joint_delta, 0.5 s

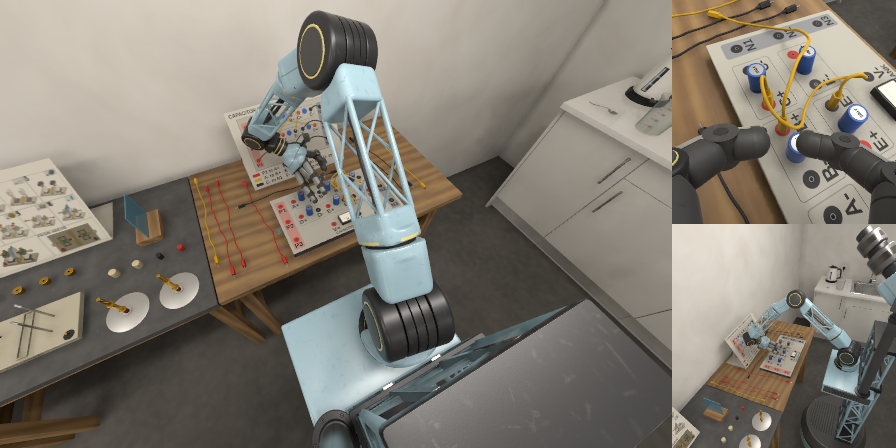R joints 9 50 25 95 -53 91 -111, 659 -90 98, -39 -70 -60, -88 48 1, 20, tips 0 -23 158, 30 125 157, 0 20 159, -30 125 157. Torso joints 509. Base. Camera 5 173 789, 51 -24 -83, -43 -90 0

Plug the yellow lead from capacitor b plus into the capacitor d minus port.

R591329563668459202620499t500500500i500500500m500500500r500500500
